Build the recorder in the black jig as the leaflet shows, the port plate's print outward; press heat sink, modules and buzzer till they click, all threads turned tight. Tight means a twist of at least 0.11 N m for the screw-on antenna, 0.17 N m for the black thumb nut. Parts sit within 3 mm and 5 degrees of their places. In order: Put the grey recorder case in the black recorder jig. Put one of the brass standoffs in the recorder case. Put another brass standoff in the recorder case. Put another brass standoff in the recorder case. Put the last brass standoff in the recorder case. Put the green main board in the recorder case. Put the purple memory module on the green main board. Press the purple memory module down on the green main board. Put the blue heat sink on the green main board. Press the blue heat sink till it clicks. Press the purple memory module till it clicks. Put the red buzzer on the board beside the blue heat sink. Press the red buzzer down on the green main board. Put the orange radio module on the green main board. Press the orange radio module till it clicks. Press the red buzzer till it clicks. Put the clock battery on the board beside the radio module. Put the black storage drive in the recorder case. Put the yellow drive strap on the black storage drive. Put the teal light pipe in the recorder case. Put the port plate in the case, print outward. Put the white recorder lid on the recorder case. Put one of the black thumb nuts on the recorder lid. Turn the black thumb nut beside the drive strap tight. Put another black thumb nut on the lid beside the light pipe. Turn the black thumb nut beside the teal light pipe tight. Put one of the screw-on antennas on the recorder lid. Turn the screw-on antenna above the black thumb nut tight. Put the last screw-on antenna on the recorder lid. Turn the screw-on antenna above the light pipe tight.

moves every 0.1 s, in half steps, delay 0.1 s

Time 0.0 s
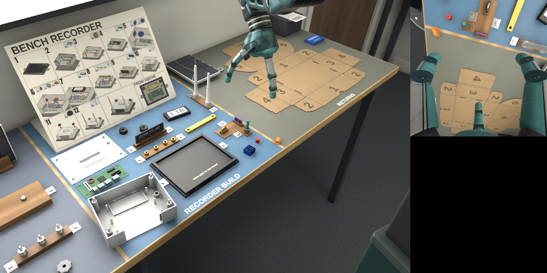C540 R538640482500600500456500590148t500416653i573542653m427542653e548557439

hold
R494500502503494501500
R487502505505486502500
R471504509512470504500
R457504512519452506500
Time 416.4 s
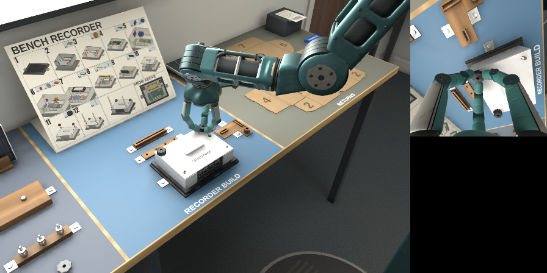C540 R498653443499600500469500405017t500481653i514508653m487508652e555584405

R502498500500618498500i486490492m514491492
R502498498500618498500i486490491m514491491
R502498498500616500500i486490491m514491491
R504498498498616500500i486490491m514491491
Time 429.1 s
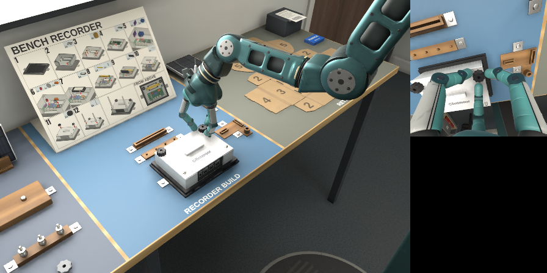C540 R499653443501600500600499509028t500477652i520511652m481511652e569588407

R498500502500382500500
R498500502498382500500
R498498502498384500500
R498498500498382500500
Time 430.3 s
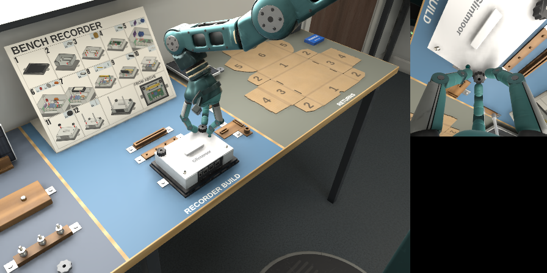C540 R499653444500600500417500555029t500477652i520511652m481511652e535565424

R502500498500384498500
R500500500502384500500
R500500500502382500500
R502500500500382500500
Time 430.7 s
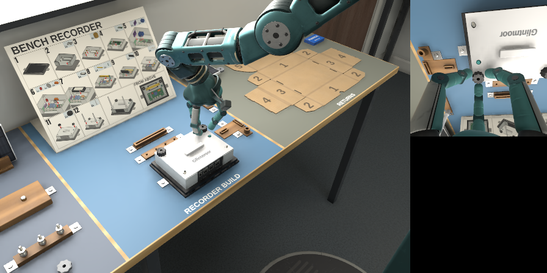C540 R498653443500600500403500476029t500477652i520511652m481511652e538571415

R502500500500384500500
R502500500500384500500
R502500500502382500500
R502500498502382500500
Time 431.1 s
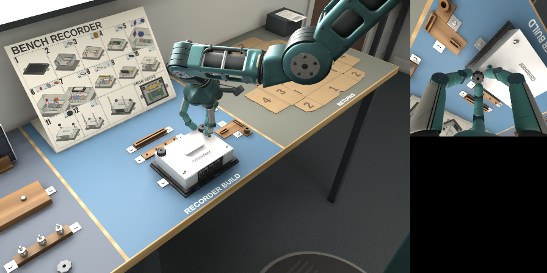C540 R499653443500600499452499412029t500477652i520511652m481511652e551582406

R502502498500382500500
R502500500498384500500
R502500502500390500500
R500500502500400502500
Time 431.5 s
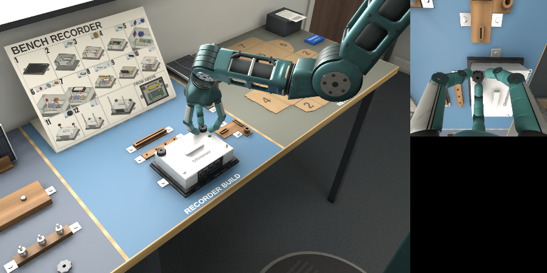C540 R499653443501600499533499405029t500477652i520511652m481511652e565588402

R498500502500434502500
hold
hold
hold
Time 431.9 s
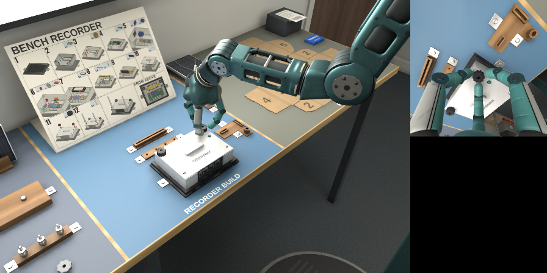C540 R499653443500600500573500431029t500477652i520511652m481511652e570589402

Rt500505500i497498500m504498500
hold
Rt500505500i497498500m504497500
Rt500500499i496498500m505497500
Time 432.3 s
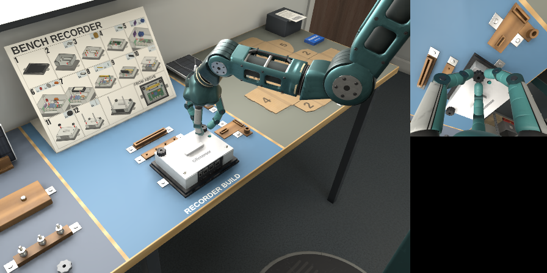C540 R499653443500600500573500431023t500481653i518510652m483510653e570589402

hold
Rt500504499i497498499m504498498
Rt500514495i486492492m515492491
Rt500522490i477486484m524486483
R502500500500518500500t500524486i473484480m527484479
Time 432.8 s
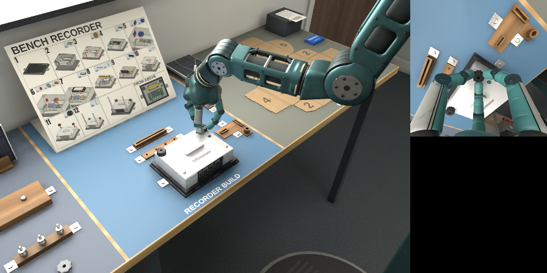C540 R499653443500600500572500431018t500482652i516509652m486508652e570589402

R504500498500556500500t500521488i475485483m525485482
R502500498500588500500t500516492i480488488m519489488
R502502498500606500500t500518490i477487485m522487485
R504502498500614498500t500521489i475485483m524486483
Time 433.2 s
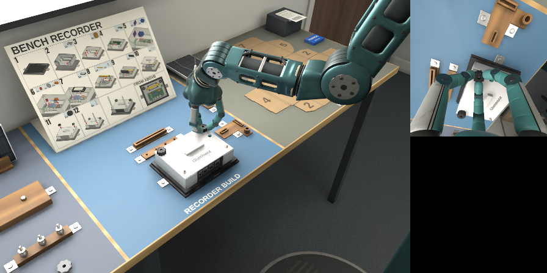C540 R498653444500600500546500411016t500483652i515509652m487508652e567588402

R504500496500616498500t500522487i473484481m526485481
R504500496500616498500
R504502496500616498500
R504502496500616498500t500522488
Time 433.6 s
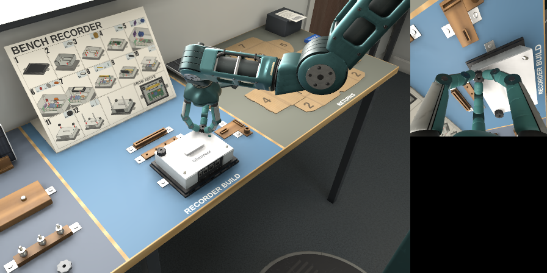C540 R498653444499600500469500405016t500484652i515509652m487508651e555584405

R504500496500614498500
R504500496498614498500
R503500494498616500500
R503500494498616500500
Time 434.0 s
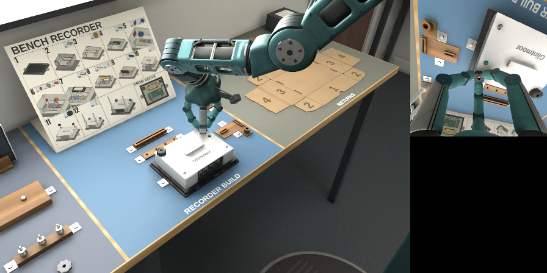C540 R498653444499600501410500456016t500484652i515509651m487508651e541574412

R501500494498616500500
R501500494498616500500
R501500494498614500500
R499500494496614500500
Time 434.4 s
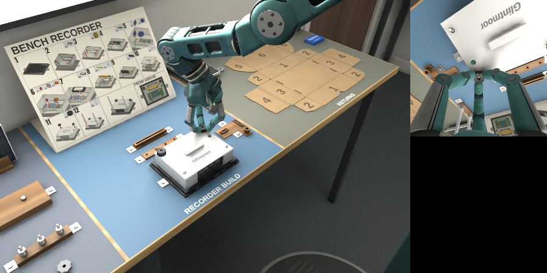C540 R499653444500600502406499535016t500484652i515509651m487508652e535566421

R499502494496614500500
R500502496498616502500
R500500496500616502500
R500502496500616502500
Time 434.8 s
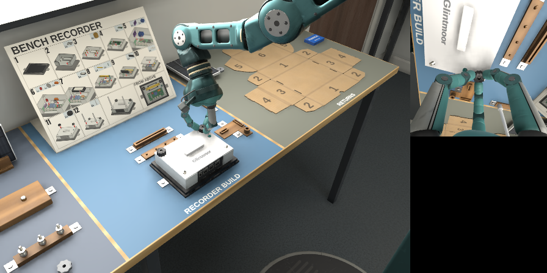C540 R499653444500600501459499591016t500484652i515509651m487508651e542570425

R498502496498616502500
R498500498498602502500
R500500498498564502500
Rt500519489m529484480
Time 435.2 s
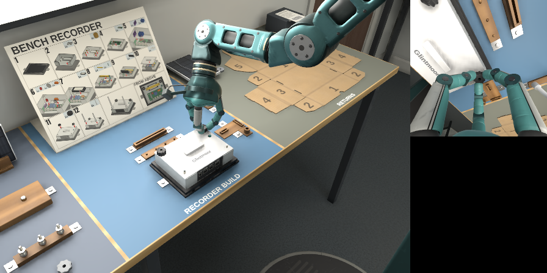C540 R499653443500600500534499594016t500486651i515509651m485509652e555580420

hold
hold
Rt500512494i482489489m520489489
Rt500503499i495497498m505497498
Rt500499500i501500500m499500500
